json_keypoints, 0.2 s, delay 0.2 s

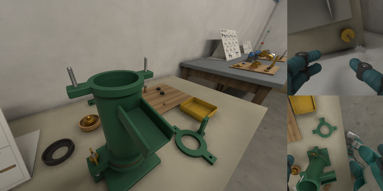R 361 -197 386, 0 1 -100, -88 -48 -1, 126, tips 0 -75 146, 12 74 147, -12 74 147. L 329 693 264, -1 -1 -100, -33 94 0, 44, tips 0 31 145, 12 -30 146, -12 -29 146. Base. Head 0 30. Camera 198 0 309, 87 0 -50, 0 -100 0
{"right": {"points": [361.0, -198.1, 505.6, 425.7, -162.4, 386.1, 297.2, -232.0, 385.1], "thumb": [0.0, -75.2, 145.5], "index": [11.5, 73.9, 146.8], "middle": [-11.5, 73.9, 146.6]}, "left": {"points": [330.0, 694.0, 383.6, 318.2, 723.2, 263.4, 339.2, 662.9, 263.7], "thumb": [0.0, 31.4, 145.3], "index": [11.5, -29.7, 146.3], "middle": [-11.5, -29.2, 146.1]}, "base": [0.0, 0.0, 0.000], "head": [-0.002, 0.525]}

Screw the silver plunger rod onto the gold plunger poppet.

{"right": {"points": [361.2, -198.1, 505.4, 425.8, -162.5, 385.8, 297.3, -232.1, 384.9], "thumb": [0.0, -74.3, 145.9], "index": [11.5, 73.5, 146.7], "middle": [-11.5, 74.2, 146.5]}, "left": {"points": [303.6, 740.4, 365.6, 289.7, 769.9, 245.8, 314.0, 711.1, 245.4], "thumb": [0.0, 31.5, 145.3], "index": [11.5, -29.5, 146.3], "middle": [-11.5, -29.4, 146.1]}, "base": [0.1, -0.1, 0.000]}
